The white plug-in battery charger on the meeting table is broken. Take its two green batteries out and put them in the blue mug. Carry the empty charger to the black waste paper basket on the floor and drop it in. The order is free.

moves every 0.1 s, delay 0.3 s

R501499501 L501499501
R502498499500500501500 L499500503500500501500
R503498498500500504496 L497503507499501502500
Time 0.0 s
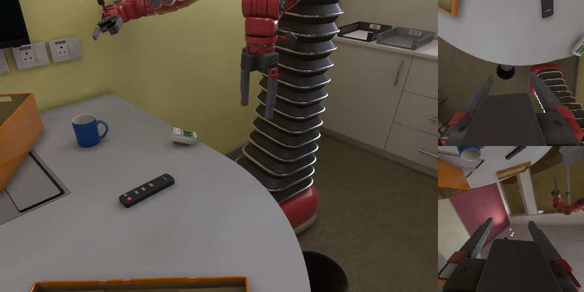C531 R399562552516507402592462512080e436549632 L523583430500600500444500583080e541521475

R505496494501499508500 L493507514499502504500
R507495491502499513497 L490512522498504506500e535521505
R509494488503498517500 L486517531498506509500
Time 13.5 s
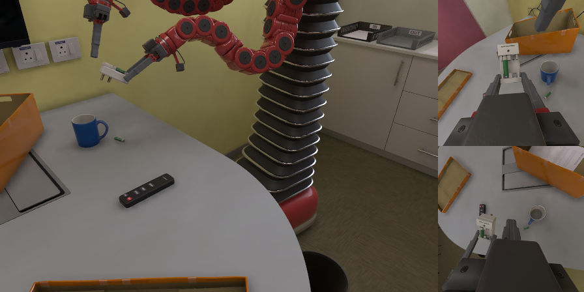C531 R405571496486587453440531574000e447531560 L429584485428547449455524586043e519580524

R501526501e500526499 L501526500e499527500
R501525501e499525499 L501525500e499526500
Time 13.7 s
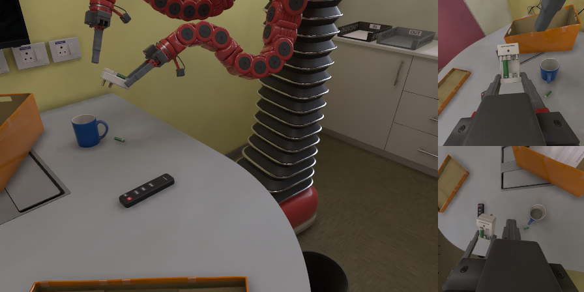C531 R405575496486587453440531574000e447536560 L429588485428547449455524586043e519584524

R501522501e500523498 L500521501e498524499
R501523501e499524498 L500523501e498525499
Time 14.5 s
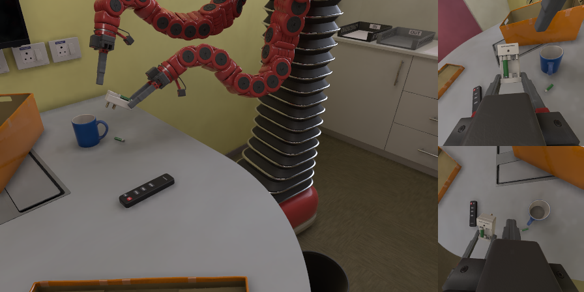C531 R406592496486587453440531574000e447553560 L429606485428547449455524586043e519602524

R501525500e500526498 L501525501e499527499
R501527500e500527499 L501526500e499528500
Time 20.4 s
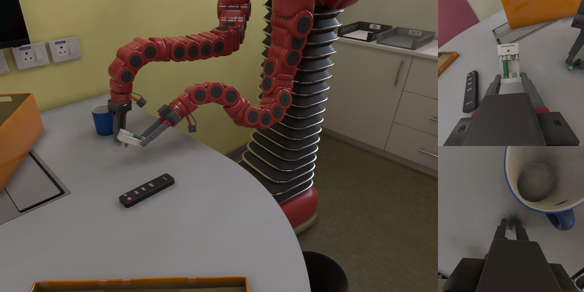C531 R410646505483598491538515591019e460574542 L437631472428547449455524586043e526628516

hold
R501498500
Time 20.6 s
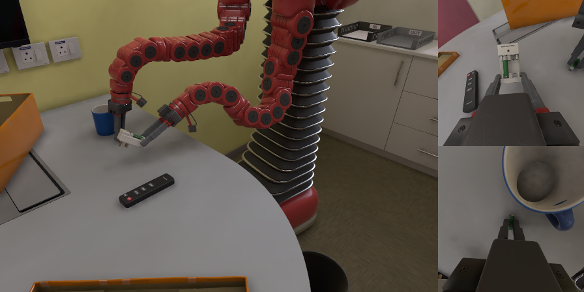C531 R410646505483598490538515591009e460574542 L437631472428547449455524586043e526628516

R501491500
R501478500500497502500
R502461501501492503500
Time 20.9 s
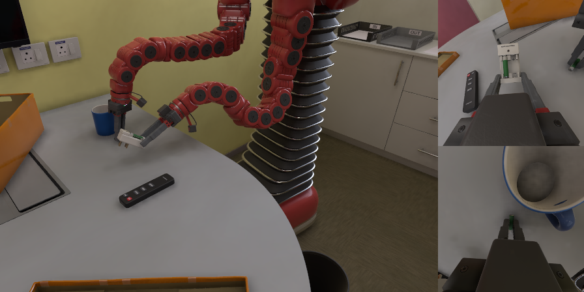C531 R410646505483598490538515591009e460574542 L437631472428547449455524586043e526628516

R503447503501487505500e509480501
R503437503501483507500e516464498
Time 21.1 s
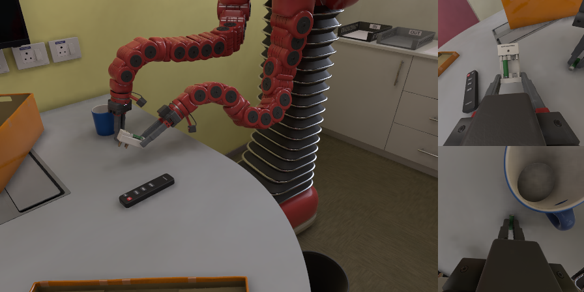C531 R410644504483598490537516591009e461573542 L437631472428547449455524586043e526628516

R501438505502481507500e516459499 Le500500500
R497448509502480508500e510472503
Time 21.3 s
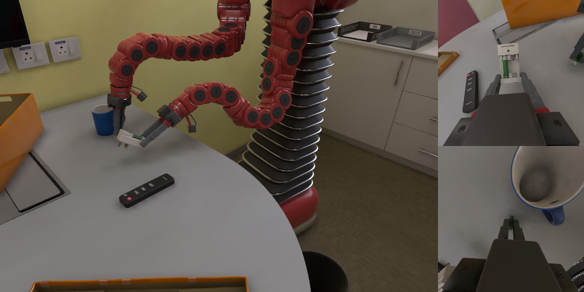C531 R410636504481598489531516594009e462571543 L437631472428547449455524586043e526628516

R490464514502479508500e499493510
R483481519502478509500e493510518
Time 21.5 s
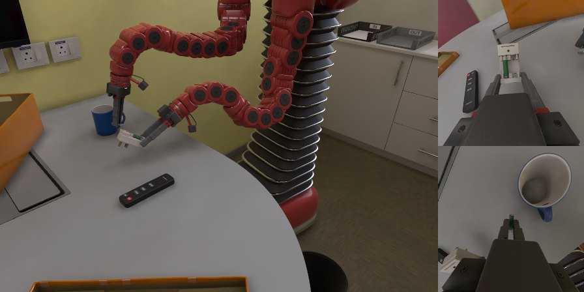C531 R411625505478597487520517597009e466564543 L437631472428547449455524586043e526628516

R480493521502477508500
R478497522502478509500
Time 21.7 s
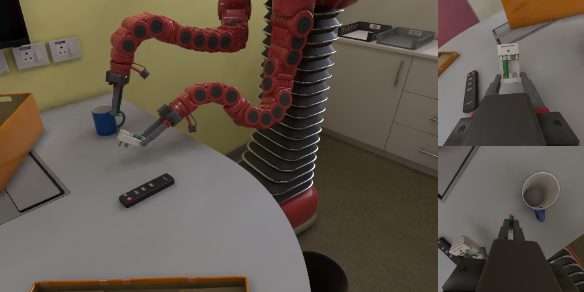C531 R409618507475596486508517598009e467562544 L437631472428547449455524586043e526627516

R479498523502478509500
R478497523501478509500
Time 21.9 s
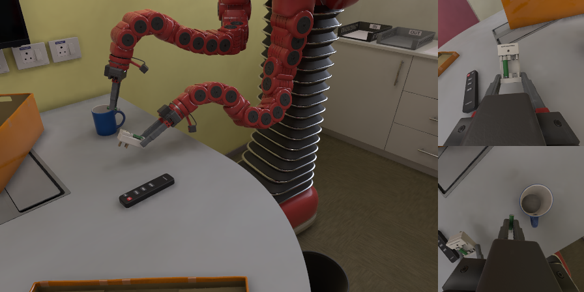C531 R406616510472595483494515599009e465564548 L437631472428547449455524586043e526628516

R479497522501479509500e481517531
R480498520501480508500e477518532
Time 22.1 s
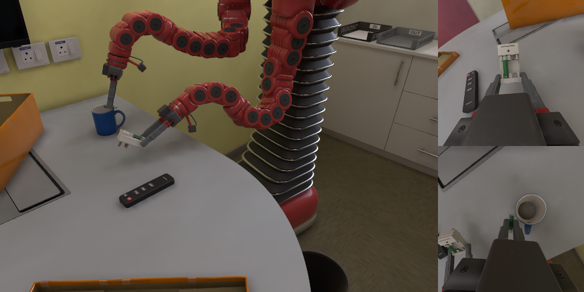C531 R403617513470594481480513597009e463567552 L437631472428547449455524586043e526628516

R483499517501483507500e477518530
R489499513501487505500e481514524
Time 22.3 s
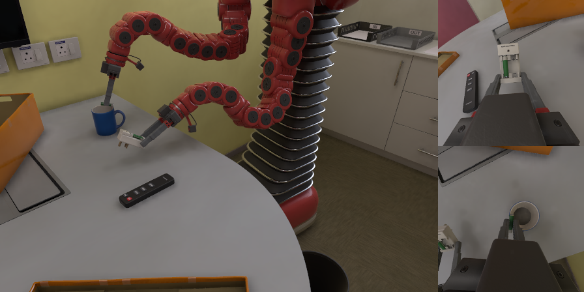C531 R399616517468592478467511594009e461569557 L437631472428547449455524586043e526628516

R494500509500492502500
R498499505500496501500
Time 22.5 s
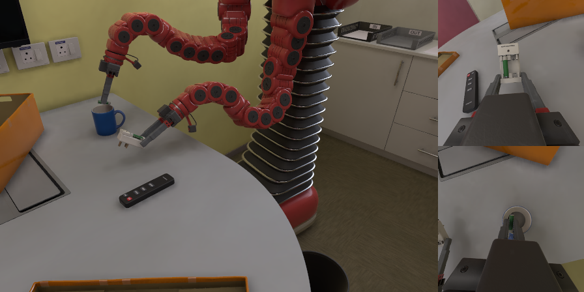C531 R395616520466591475457509590009e457572562 L437631472428547449455524586043e526628516

hold
hold
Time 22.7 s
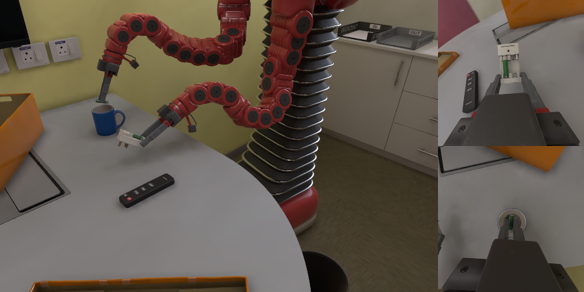C531 R394616522466590473452507587009e455574566 L437631472428547449455524586043e526628516

hold
hold
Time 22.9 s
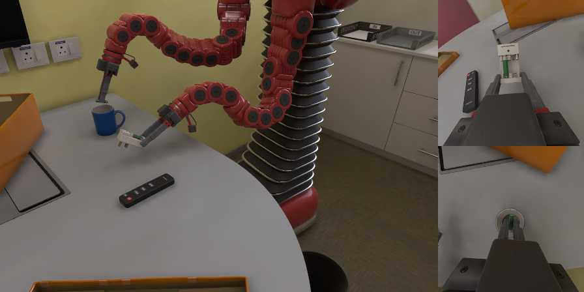C531 R394616522466590473450507587009e454574567 L437631472428547449455524586043e526628516

R501504499501499499500
R501511498501499498500e494507496
R500522497503499496500
R499530499504499495500
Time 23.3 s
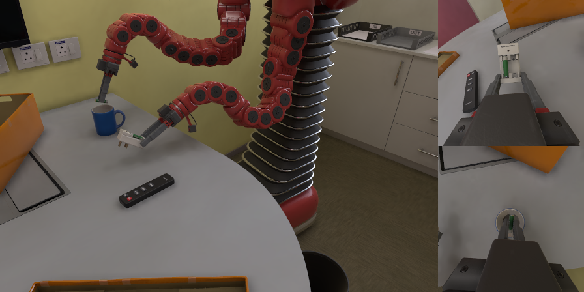C531 R394616522466590473451507587009e454574566 L437631472428547449455524586043e526628516

R499536498505499494500
R499539498506500494500
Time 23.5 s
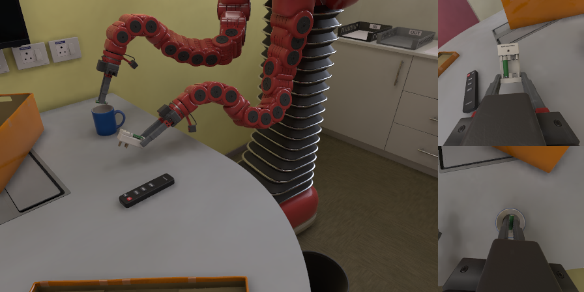C531 R394618521468591474450507586009e453576566 L437631472428547449455524586043e526628516

R499540499506500493500
R499538499506500493500
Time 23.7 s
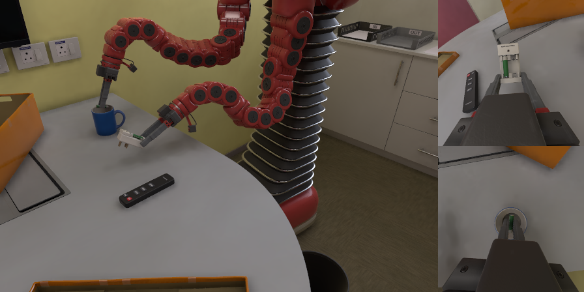C531 R393624521471593476450507586009e451577563 L437631472428547449455524586043e526628516

R499529498504500495500
R500522499503500496510
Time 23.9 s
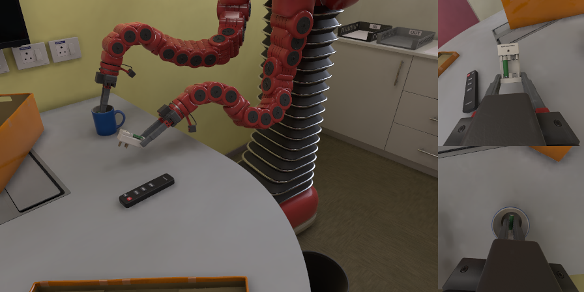C531 R393631521475594479450506586009e450579560 L437631472428547449455524586043e526628516

R501512500502500498505
R500505501
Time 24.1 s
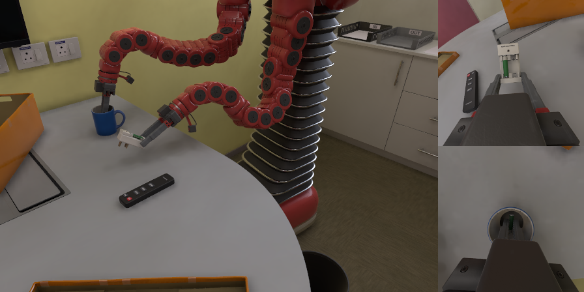C531 R393638520479596482450505587009e449579557 L437631472428547449455524586043e526628516

hold
L500498502
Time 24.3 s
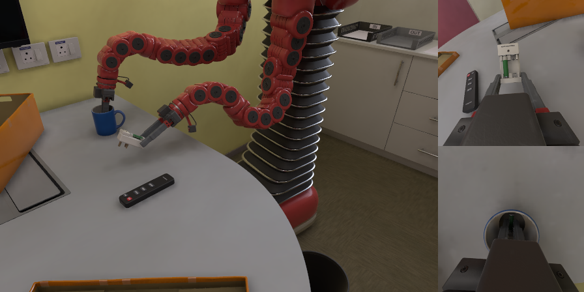C531 R393641520481597484450505587017e448579556 L437631472428547449455524586043e526628516

L497498507
R501497501 L493498514
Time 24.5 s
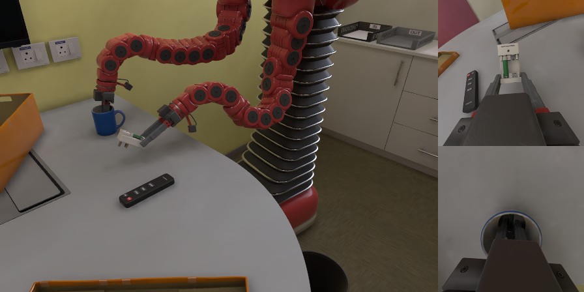C531 R393642520482597485450504587014e448578556 L437631472428547449455524586043e526628516

R501492501499500502500 L489498522
R501484502497500503500 L486499528
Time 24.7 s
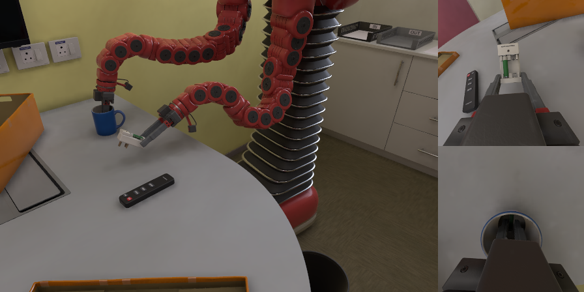C531 R393642520482597485450504587014e448578556 L437631472428547449455524586043e525628516

R502470503495500505500e508497510 L485499531
R503458503494500507500e513491513 L484499532
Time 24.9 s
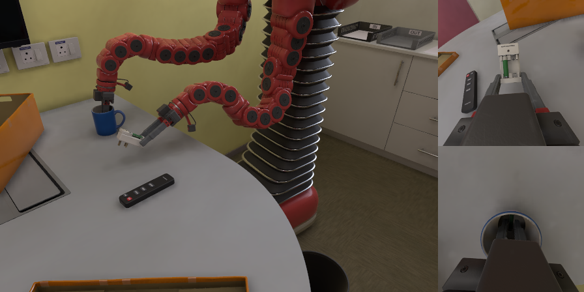C531 R393642520482597485450504587014e448579556 L436631475428547449455524586043e524628518

R504445503492500509500e512490520 L486498529
R509440500491500510500e505496527 L488498524
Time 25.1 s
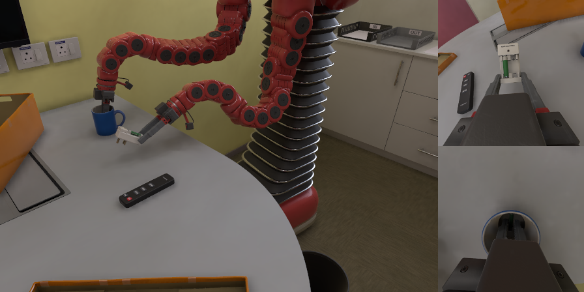C531 R393639520479596483450505587014e449579558 L433631479428547449455524586043e522628521

R523451490491499504500e497501524 L493499515
R539469477492498498503e498502511
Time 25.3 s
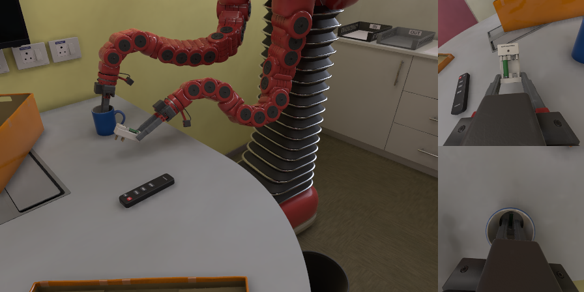C531 R393632520475595479450506586014e452577561 L430631484428547449455524586043e519628524

R550486465492497491500 L500499503
R556495460493497488500
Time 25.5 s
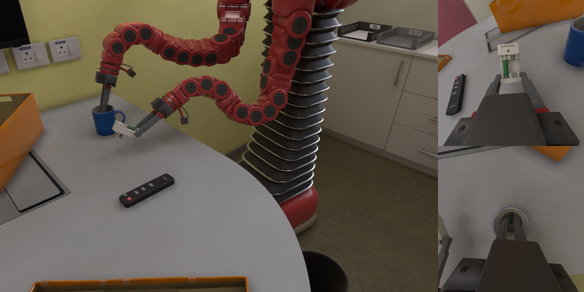C531 R394621521469592474450507586014e452577566 L428631488428547449455524586043e517628526

R558498458493497487500
R557499459494497487500
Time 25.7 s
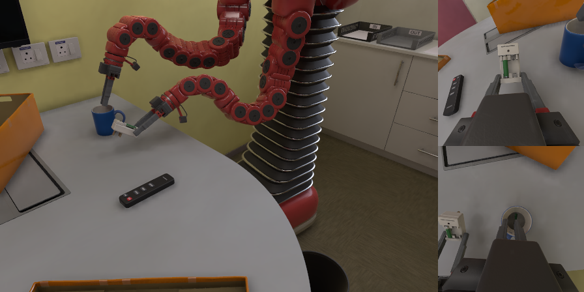C531 R401617516471591470449512585017e452577567 L428631489428547449455524586043e517628526

R553502461494498488500 L500498500
R546504463495498489503
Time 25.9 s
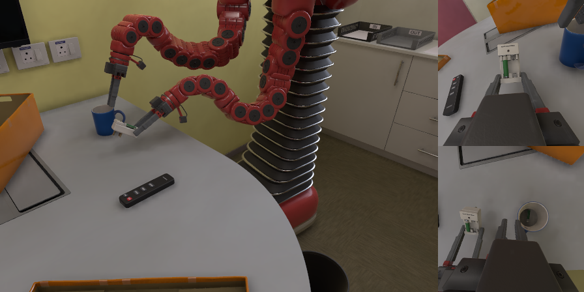C531 R410616509477591466448519584017e454577564 L428631489428547449455524586043e517628526

R531507471496498492500
R516509479
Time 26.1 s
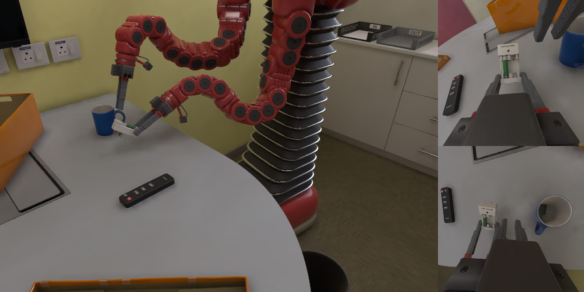C531 R419616502484591462449525582017e456577561 L428631490428547449455524586043e517627526

R505507489 L501499501
hold
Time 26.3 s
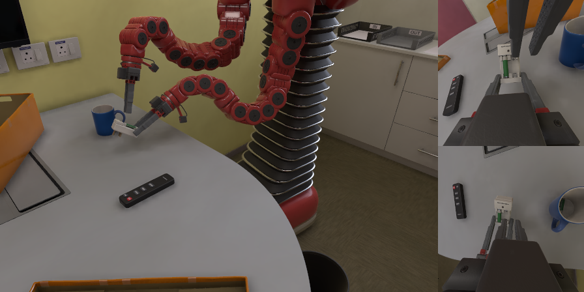C531 R427617496490591459450531581018e458578558 L428631489428547449455524586043e517627526

hold
hold
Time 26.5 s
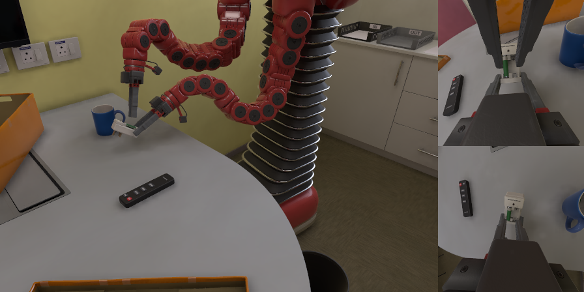C531 R429619492493591458450533580020e459579556 L428631489428547449455524586043e517627526

hold
hold
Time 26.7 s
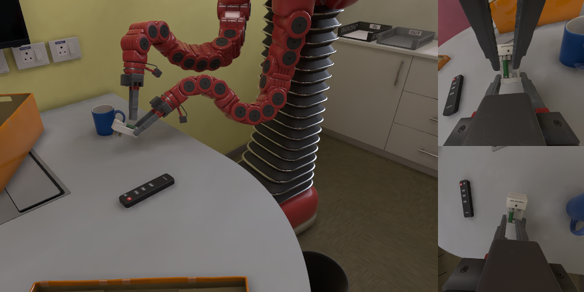C531 R429620491493591458450533580020e459579556 L428631489428547449455524586043e517628526

R498503498
R496507494500501500500
R494511492
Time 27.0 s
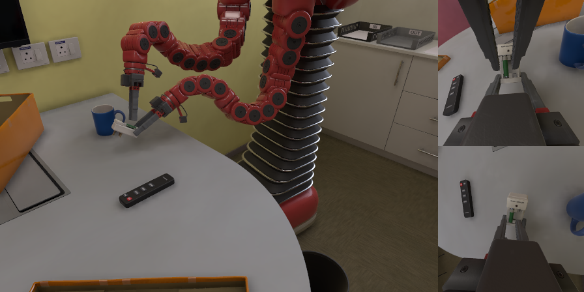C531 R429620491493590458450533580020e459579556 L428631489428547449455524586043e517628526

R495511492
R496508494
